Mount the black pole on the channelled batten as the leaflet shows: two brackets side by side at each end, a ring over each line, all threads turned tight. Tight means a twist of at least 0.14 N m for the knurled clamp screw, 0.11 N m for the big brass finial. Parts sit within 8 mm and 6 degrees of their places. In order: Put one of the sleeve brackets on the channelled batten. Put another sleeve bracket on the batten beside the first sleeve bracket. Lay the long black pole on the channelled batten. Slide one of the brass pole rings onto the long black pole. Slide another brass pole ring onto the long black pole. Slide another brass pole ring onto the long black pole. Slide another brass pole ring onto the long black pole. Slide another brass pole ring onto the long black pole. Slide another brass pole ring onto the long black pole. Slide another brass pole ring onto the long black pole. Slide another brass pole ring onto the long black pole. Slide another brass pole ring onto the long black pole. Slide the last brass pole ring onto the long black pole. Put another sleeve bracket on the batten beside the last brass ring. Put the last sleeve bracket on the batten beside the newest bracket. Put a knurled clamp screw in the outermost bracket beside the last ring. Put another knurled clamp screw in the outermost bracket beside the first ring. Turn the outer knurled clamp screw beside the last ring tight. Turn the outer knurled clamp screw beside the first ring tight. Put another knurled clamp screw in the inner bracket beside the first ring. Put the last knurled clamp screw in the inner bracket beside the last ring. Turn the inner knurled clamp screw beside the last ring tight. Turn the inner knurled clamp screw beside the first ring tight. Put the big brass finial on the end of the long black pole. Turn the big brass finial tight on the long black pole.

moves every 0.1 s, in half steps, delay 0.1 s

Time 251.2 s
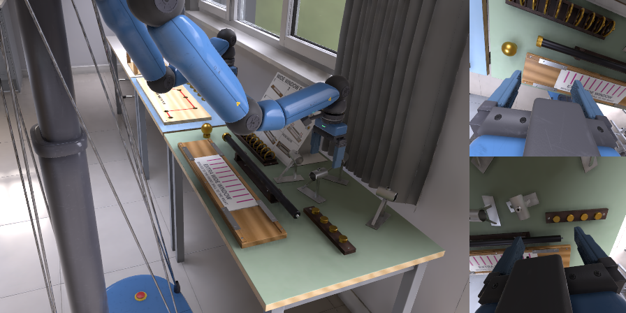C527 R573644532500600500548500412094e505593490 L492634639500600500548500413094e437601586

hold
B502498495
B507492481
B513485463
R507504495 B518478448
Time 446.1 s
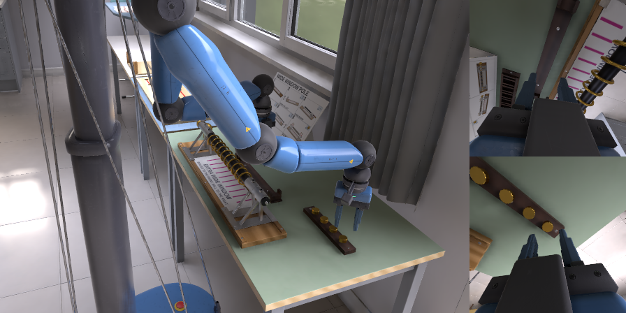C527 R584675487500600499595500470042e512597459 L529659571502600504415503447042e451611547

L574530409496488500500
L576530408496488500500
L576530408497488499500
L575530411497486499500
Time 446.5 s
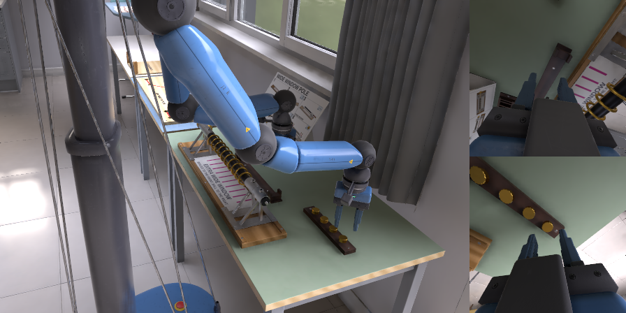C527 R584675487500600499596500470042e512597459 L545665551501600503421502439042e464611548

L575530411496486501500
L577530410496486501500
L574528414498486501500
L570524421498486501500
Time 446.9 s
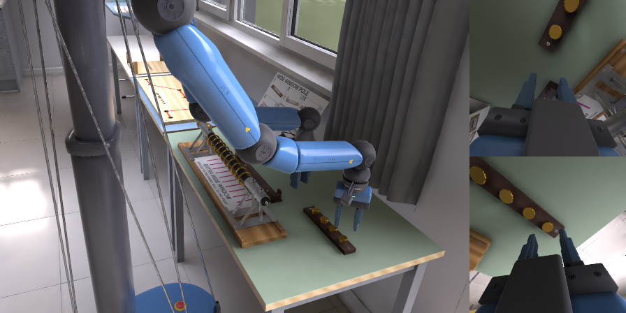C527 R584675487500600499596500470042e512597459 L561672532500600501427501431042e482607543

L557518437497488499500
L539512457497492499500
L521508477
hold
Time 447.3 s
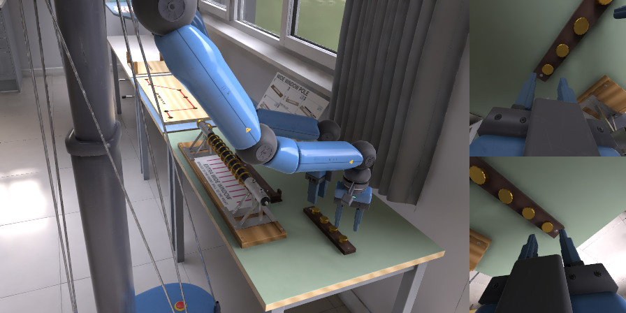C527 R584675487500600499596500470042e512597459 L570675522499600500432500427042e493602539

hold
hold
R501520502502502499500 L500518500500498500500
R501540502 L501538502
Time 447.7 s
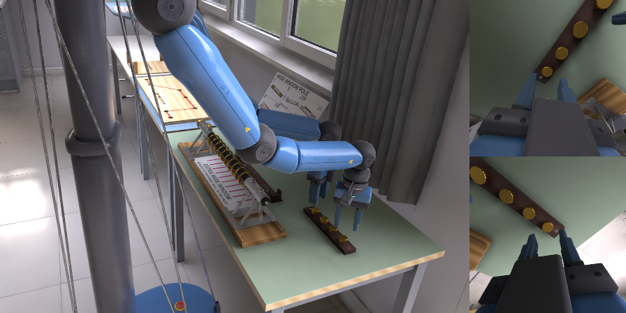C527 R584676487500600500595500470042e513596459 L570677522500600500432500426042e494601539

R500544500 L501542502
R501538502 L501538502499500498500
R498534501 L500534500
R498528501 L500528500
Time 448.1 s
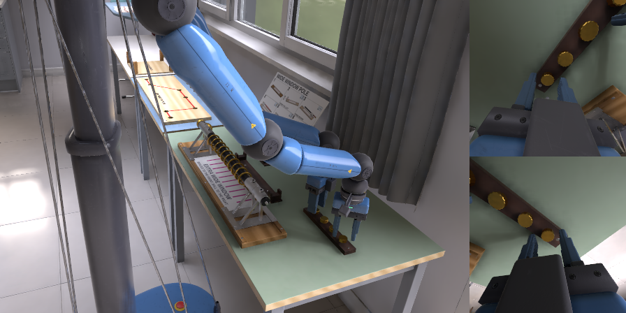C527 R584685487500600500595500470042e516594461 L570686522500600500433500426042e496600538

R500516500 L500514500
hold
hold
R497500499500502500476 L497500499500500500476
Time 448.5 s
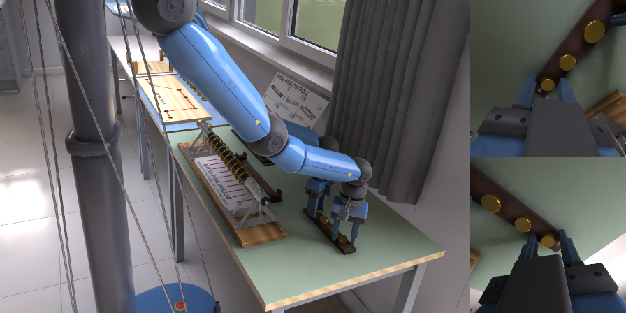C527 R584688487500600500595500470042e518592461 L570687522500600500432500426042e497600538

hold
hold
hold
hold
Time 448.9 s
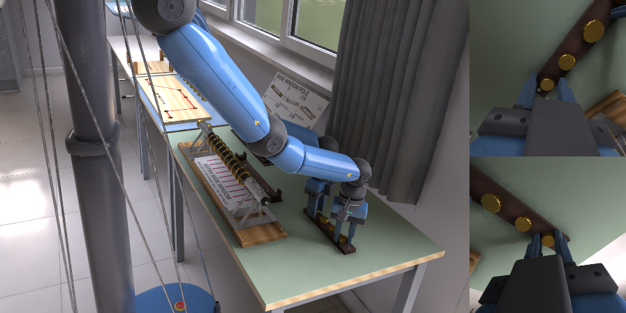C527 R584688487500600500595500469024e518592461 L570688522500600500433500426025e497600538

hold
hold
R500498500500498500493
R500498500500498500504 L500498500500500500493
hold
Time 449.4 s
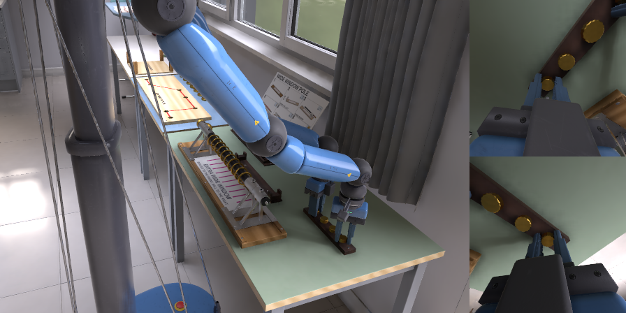C527 R584687487500600500595500470024e518592461 L570688522500600500433500426024e497600538

hold
L500500500
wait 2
R499476503 L499474503500496500500
R497452503500496500500 L496448506500492500500
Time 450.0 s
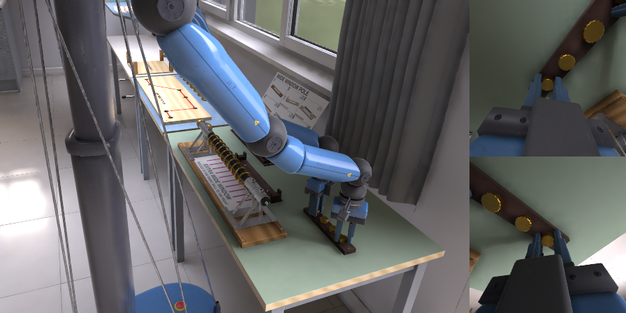C527 R584686487500600500595500470024e516594461 L570686522500600500433500425024e496600538

R486448503500484500500 L488444513500482500500
R477452507501472502500 L478452521500470500500
R466452513501458502500 L471452535500450500500
R458448518501442502500 L464448550501432502500
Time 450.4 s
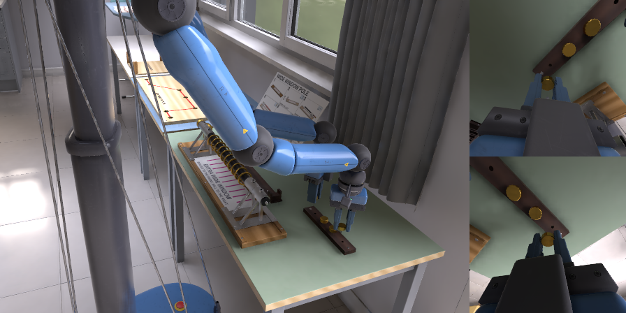C527 R580674489500600500599500490024e508599458 L566674527501600500453500412024e487605541

R445444523501426502500 L458446563503418501500
R437440526502416499500 L453446572502408499500
R433446526501410497500 L450452577502402499500
R431454527501408497500 L451460579504402499500
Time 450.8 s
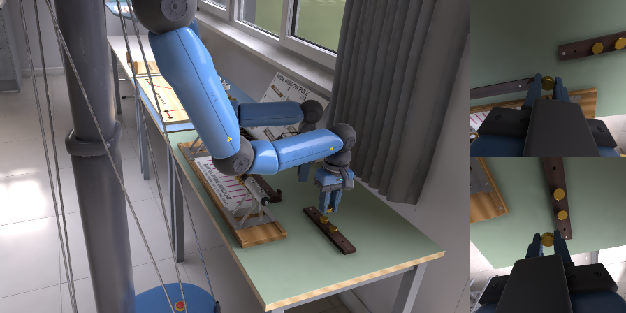C527 R567662494500600501587499548024e496605456 L556663542501600501518501402024e476609546

R427464528501408497500 L452468581503402497500
R425472527501408497500 L452474581503402497500
R422478526499408498500 L450480581501402497500
R419480525499408498500 L447484580501400497500
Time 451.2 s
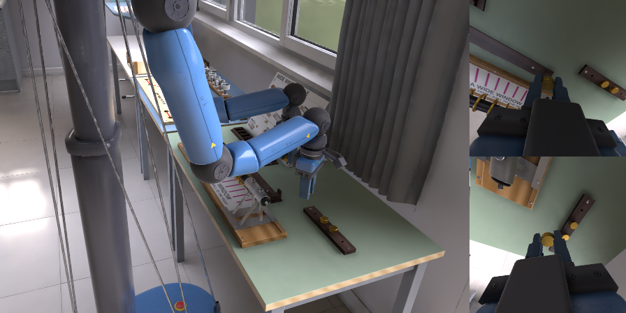C527 R550655500502600502535498593024e485609454 L545656559502600503580500440024e466611549

R419484525498410501500 L447488578500402496500
R421486524498414501500 L444490577502402495500
R428486519498424501500 L440492577500402496500
R436490516498436501500 L438494578499402496500
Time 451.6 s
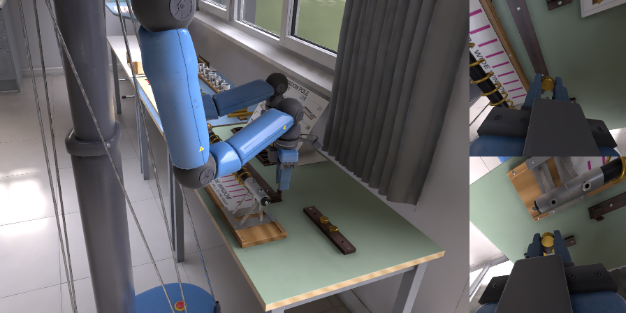C527 R533652505501600501472499596024e476610451 L533654576503600504599497511024e457611549

R447492514498448501500 L435496576499402496500
R459492511499458503500 L434496575500402496500
R472496506499470503500 L430496574499402496500
R482498505500480500500 L427496573499404496500
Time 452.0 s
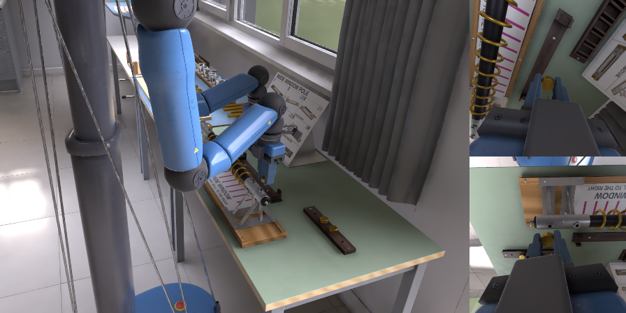C527 R524650507500600500443500582024e473611449 L518653593503600504565495575024e451611546

R491498504 L425498572497404497500
R496498501500498500500 L422496571497402499500
L420494570497402499500
L417494568497402499500
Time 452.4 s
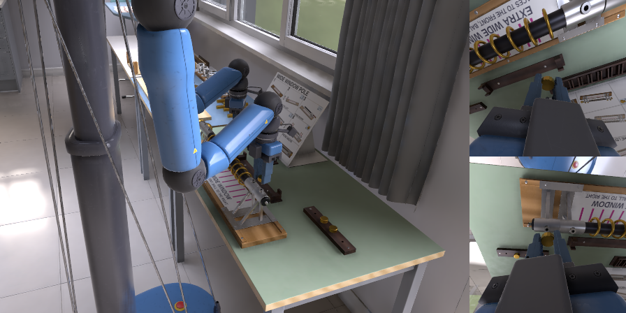C527 R523650508500600500439500579024e473611448 L500652608502600503497497600024e451611545

L417494568497404499500
L418494566496408501500
L424494557496416501500
L433496549499426503500
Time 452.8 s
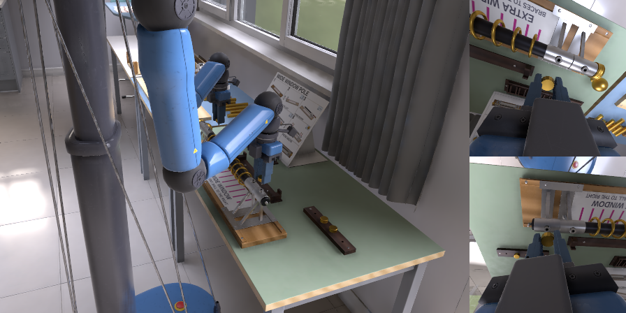C527 R523650508500600500439500580024e473611449 L483651622502600501434500575024e454611549

L445496541499440503500
L457496532498454501500
L468496523498468501500
L480496516499478503500
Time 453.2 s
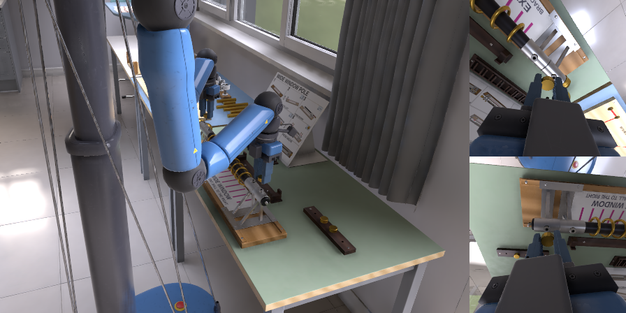C527 R523650508500600500439500580024e473611449 L473650629501600500411501546024e455611553

L490498508
L498500501500498500500
hold
hold
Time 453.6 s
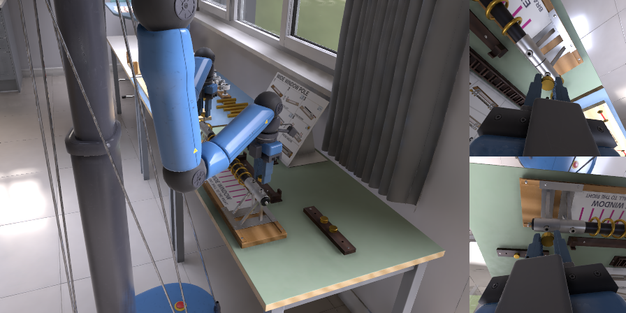C527 R523650508500600500439500580024e473611449 L471650630500600500409500541024e455611554

R501512497 L501506502
R500524496 L500512506
R499520496 L502514506
R499512498 L502514506
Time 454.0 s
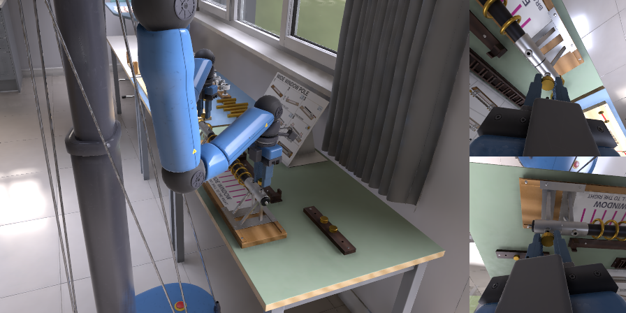C527 R523654507500600500439500580024e472611448 L472653631500600500409500541024e455611555

R500508500 L501510504
R500506500 L500508500
L500508500
L500506500
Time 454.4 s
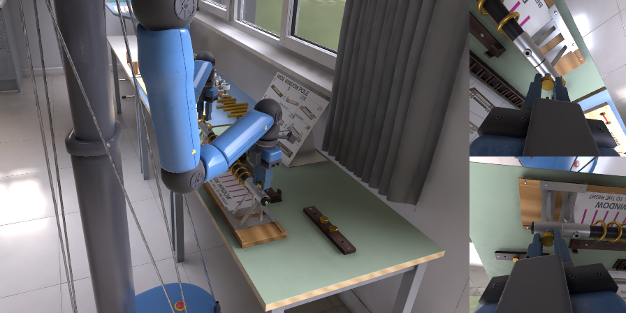C527 R523655507500600500439500580024e472611447 L472655631500600500409500542024e455611555

L500502500
R500500500
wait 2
R500502500 L500502500
R500504500500508500500 L500506500500506500500
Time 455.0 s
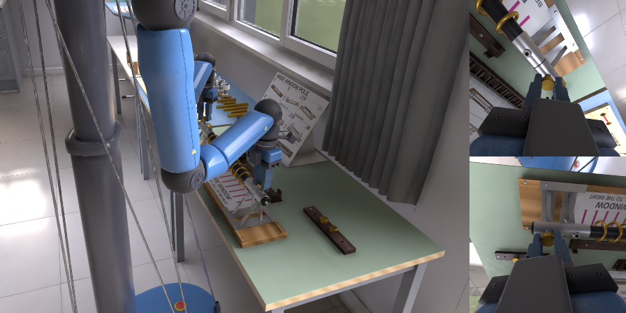C527 R523655507500600500439500580024e472611447 L472655631500600500409500542024e455611554

R500504500500546500500 L500504500500546500500
R500502500500588500500 L500502500500588500500
R500502500500606500500 L498502501500608500500
R500502500500610500500 L498502501500610500500
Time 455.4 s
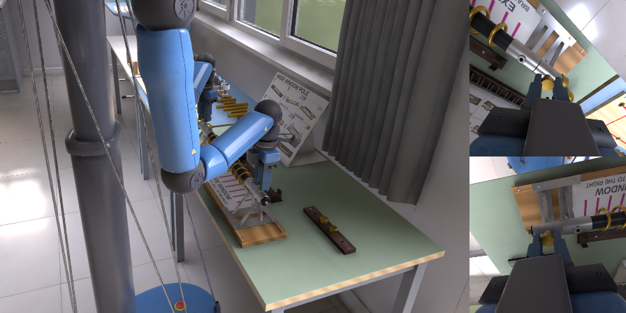C527 R523656507500600500489500599024e472611447 L472656631500600500444500583024e455611554

R500502500500612500500 L498502501500610500500
R500502500500612500500 L500502500500610500500
R500502500500612500500 L500502500500612500500
R500502500500612500500 L500502500500612500500
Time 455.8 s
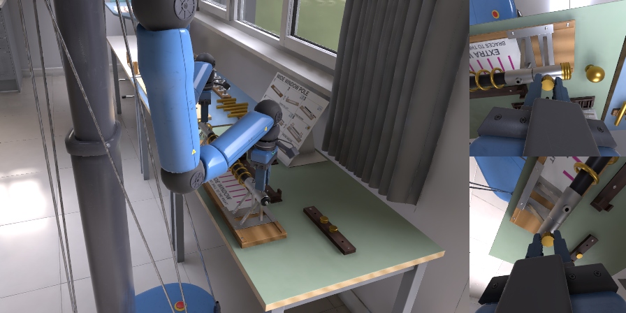C527 R523656507500600500559500581024e472611447 L472656631500600500513500599024e455611554

R500502500500612500500 L500502500500612500500
R500502500500610500500 L501502502500610500500
R500502500500610500500 L501502502500610500500
R500502500502612499500 L501502502500612500500
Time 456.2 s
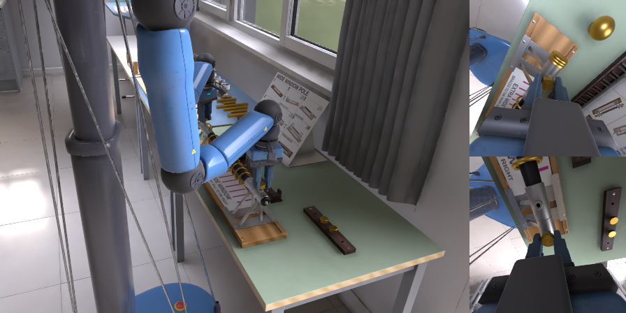C527 R523656507500600500599500511024e472611447 L472656631500600500582500557024e455611554

R500502500502612499500 L501502502500612500500
R500502500500612500500 L501502502500612500500
R500502500500612500500 L501502502500610500500
R500502500501612502500 L501502502500610500500
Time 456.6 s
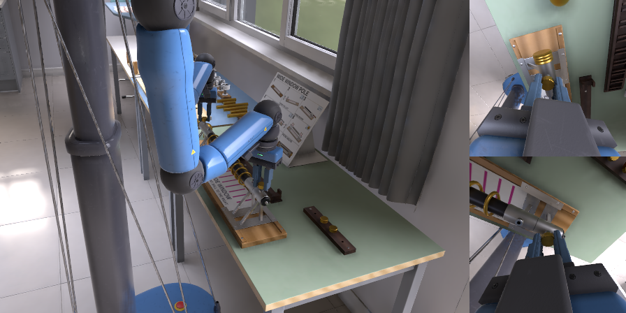C527 R523656507501600500574500433024e471611447 L472656631500600500597500476024e455611554

R500502500501610502500 L500502500500612500500
R500502500500610500500 L502502499500612500500
R500502500500612500500 L502502499500610500500
R500502500500612500500 L502502499500610500500
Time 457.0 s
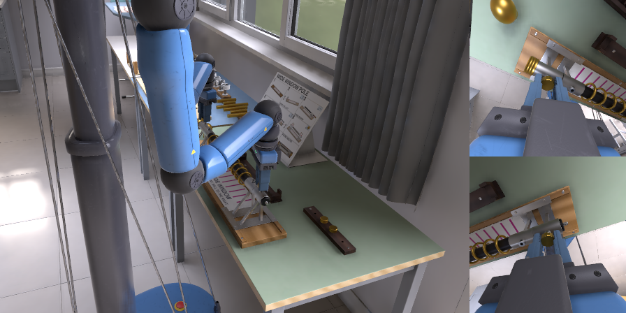C527 R523656507501600500500500400024e472611447 L472656631500600500548500412024e455611554

R500502500501610502500 L502502499500612500500
R500502500501610502500 L500502500500612500500
R500502500500610500500 L500502500500612500500
R500502500500610500500 L500502500500610500500
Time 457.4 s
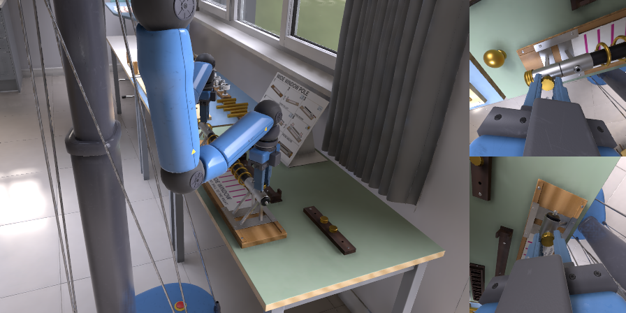C527 R523656507500600500426500433024e472611447 L472656631500600500466500406024e455611554

R500502500500612500500 L500504500500610500500
R500502500500612500500 L500504500500612500500
R500502500500610500500 L500504500500612500500
R500502500500602500510 L500504500500604500510
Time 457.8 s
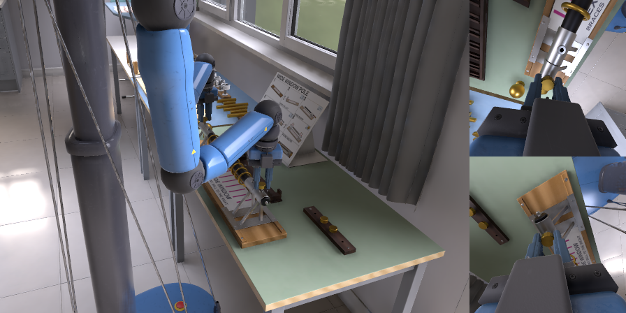C527 R523656507500600500401500510024e472611447 L472656631500600500407500462024e455611554

R500502500500564500508 L500504500500564500508
R500502500500524500500 L500504500500522500500
L500504500500504500500
R500500500500492500500 L500500500500492500500
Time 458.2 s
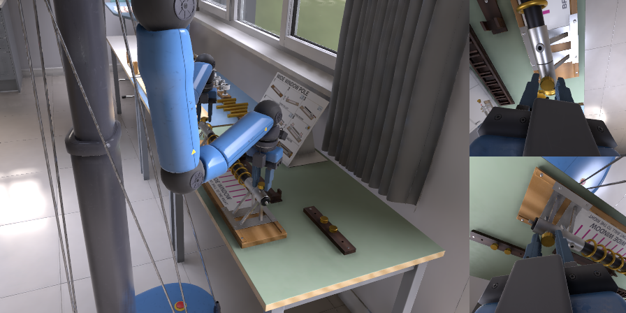C527 R523656507500600500412500548032e472611447 L472657631500600500400500501034e455611554

R500500500500448500500 L499498498500450500500
R499500498500404500500 L499498498500406500500
R500498500500386500500 L500498500500386500500
R500498500500382500500 L500498500500382500500
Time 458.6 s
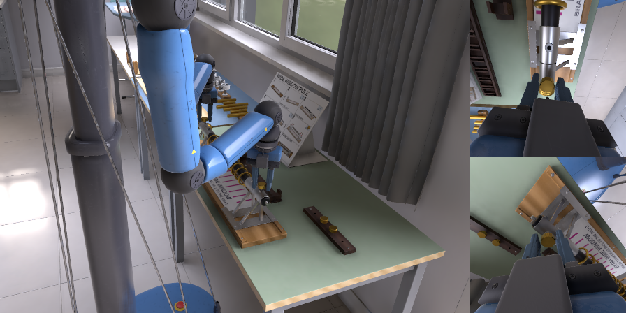C527 R523656507500600500400500502032e472611447 L472656631500600500411500455032e455611554

R500500500500380500500 L500500500500380500500
R500500500500380500500 L500500500500380500500
R500500500500382500500 L500500500500380500500
R500500500500382500500 L500498500500382500500
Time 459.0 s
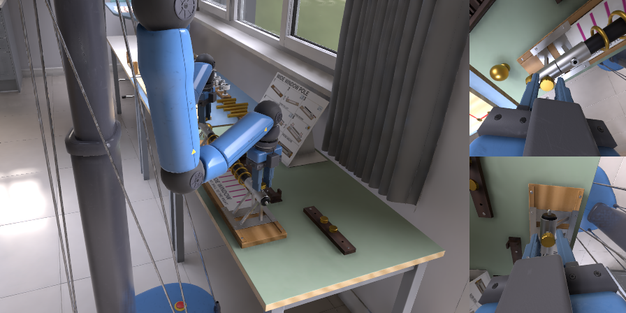C527 R523656507500600500436500423032e472611447 L472656631500600500480500402032e455611554

R500500500500382500500 L500498500500382500500
R500500500500382500500 L500500500500380500500
R500500500500380500500 L500500500500380500500
R500500500500380500500 L500500500498382501500
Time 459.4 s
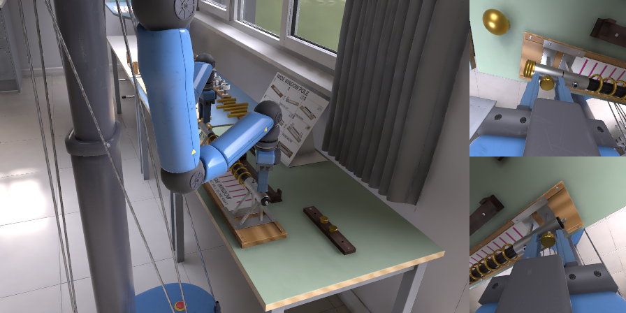C527 R523656507500600500520500402032e472611447 L472656631500600500565500424032e455611554

R500500500500380500500 L500498500500382500500
R500498500500382500500 L500498500500382500500
R500498500499382498500 L500500500500382500500
R500500500499382498500 L501500502500380500500
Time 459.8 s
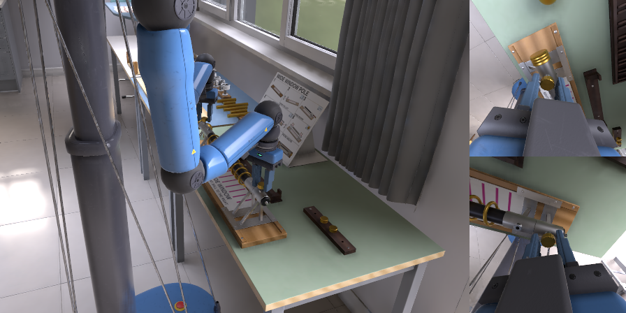C527 R523656507500600500589500455032e472611447 L472656631500600500600500503032e455611554

R499500498500382500500 L500498500500380500500
R499500498500380500500 L500498500500382500500
R500500500500380500500 L500500500500382500500
R500500500500382500500 L500500500500380500500
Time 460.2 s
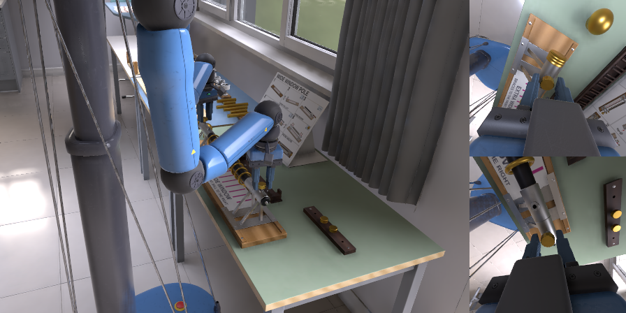C527 R523656507500600500590500543032e472611447 L472656631500600500560500580032e455611555

R500500500500382500500 L500498500500380500500
R500500500499388498486 L498498501500390500486
R500498500499430498500 L498500501500432500500
R500498500500476500500 L500500500500476500500
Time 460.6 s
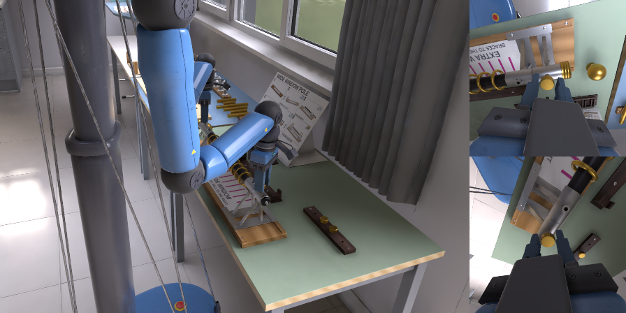C527 R523656507500600500530500595032e472611447 L472656631500600500482500598032e455611555

hold
hold
hold
hold
R500500500500500500492 L500500500500500500493
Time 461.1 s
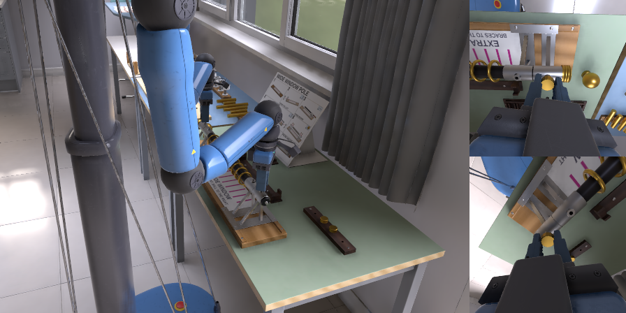C527 R523656507500600500526500597024e472611447 L472656631500600500477500597024e455611555

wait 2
R500500500500550500500 L500500500500550500500
R500500500500600500500 L500500500500600500500
R500500500500618500500 L500500500500618500500
R500500500500618500500 L500500500500618500500
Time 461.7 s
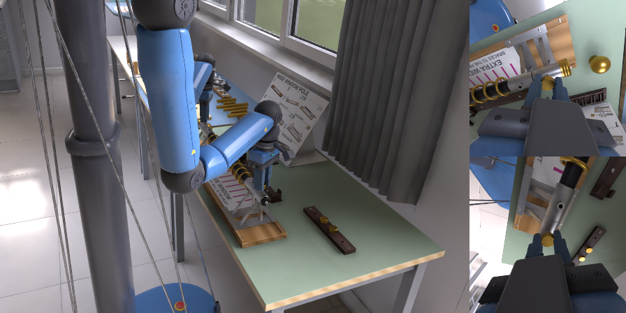C527 R523656507500600500575500566024e472611447 L472656631500600500535500594024e455611554

R500500500500618500500 L500500500500618500500
R500500500500620500500 L500500500500620500500
R500500500500620500500 L500500500500620500500
R500500500502620499500 L500500500500618500500
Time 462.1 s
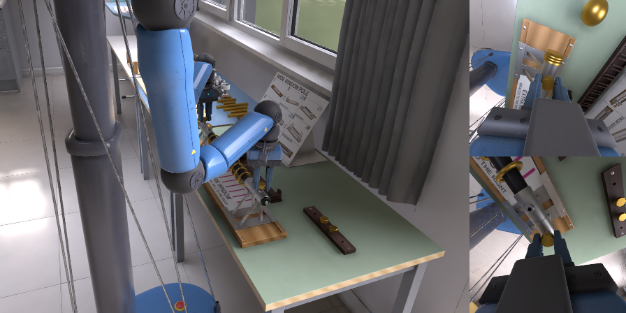C527 R523656507500600500598500482024e472611447 L472656631500600500595500530024e455611554

R500500500502618499500 L500500500500618500500
R500500500500618500500 L500500500500620500500
R500500500501620502500 L500500500500620500500
R500500500500620500500 L500500500500618500500
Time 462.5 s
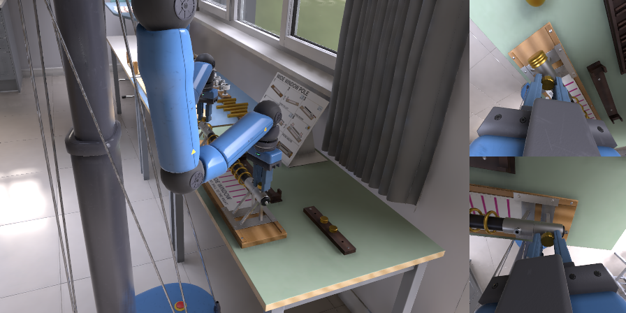C527 R523656507500600500547500412024e472611447 L472656631500600500583500445024e455611554

R500500500500620500500 L500500500500618500500
R500500500502618499500 L500500500500620500500
R500500500502618499500 L500500500500620500500
R500502500500620500500 L500500500500620500500
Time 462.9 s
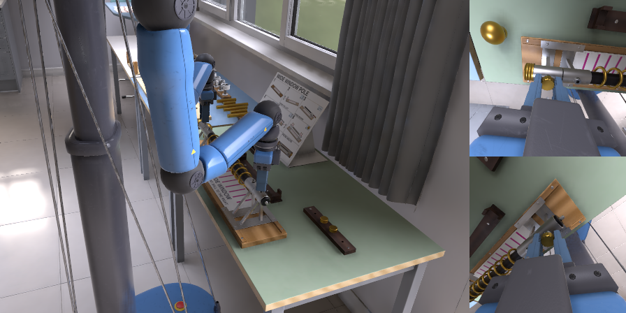C527 R523656507500600500461500408024e471611447 L472656631500600500508500400024e455611554

R500502500500620500500 L500500500500620500500
R500502500502618499500 L500500500500618500500
R500502500502618499500 L500500500500618500500
R500502500500620500500 L500500500500618500500
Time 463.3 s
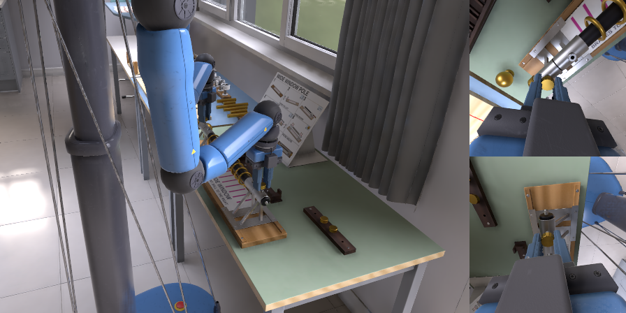C527 R523656507500600500403500474024e472611447 L472656631500600500427500431024e455611554

R500502500500620500500 L500500500500620500500
R500502500502610499510 L500500500500612500510
R499502498500568500508 L500500500500570500508
R499500498500526500500
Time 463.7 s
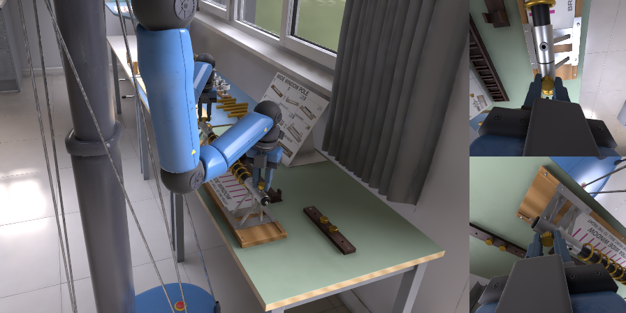C527 R523656507500600500411500546024e472611447 L472656631500600500400500499024e455611555

hold
R500500500
L500500500500500500500
R500500500500490500500 L500500500500492500500
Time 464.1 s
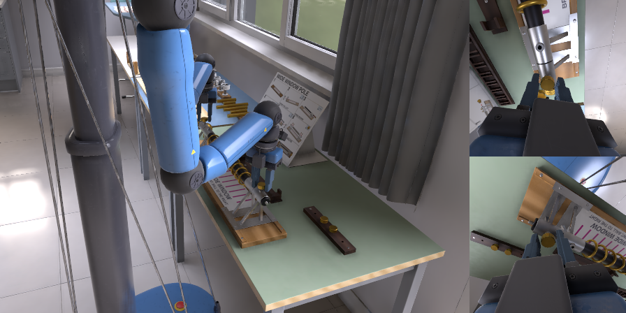C527 R523657507500600500412500548032e471611447 L472656631500600500400500500032e455611555

R500500500500450500500 L500500500500450500500
R500500500500406500500 L500498500500406500500
R500500500500386500500 L500498500500386500500
R500498500500382500500 L500500500500382500500
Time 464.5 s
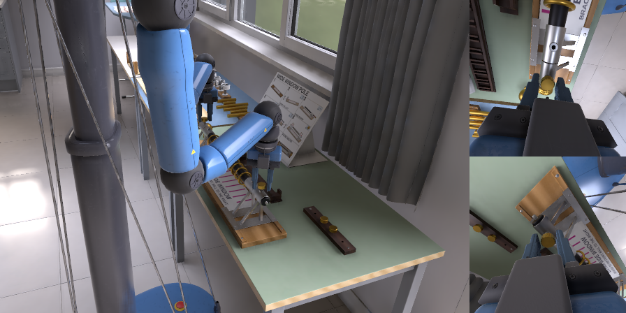C527 R523657507500600500400500491032e471611447 L472656631500600500417500445032e455611555

R500498500500380500500 L500500500500380500500
R500500500500380500500 L499500498500380500500
R500500500500382500500 L500500500500382500500
R500500500500382500500 L500500500500382500500
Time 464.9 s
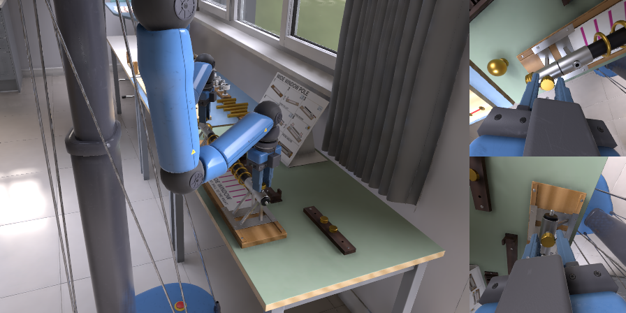C527 R523657507500600500445500416032e471611447 L472656631500600500491500400032e455611554

R500500500500380500500 L500498500500380500500
R500500500499380498500 L500500500498380501500
R500498500499382498500 L500500500498382501500
R500498500500382500500 L500500500500382500500
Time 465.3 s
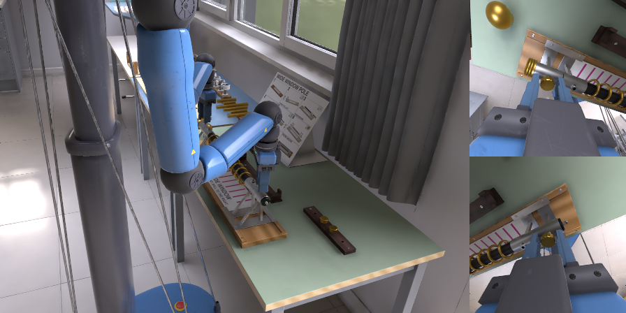C527 R523657507500600500531500405032e471611447 L472656631500600500573500431032e455611555

R500500500500380500500 L500498500500380500500
R500500500500380500500 L499498498500380500500
R500500500497382499500 L500500500500382500500
R500500500499382498500 L500500500500382500500
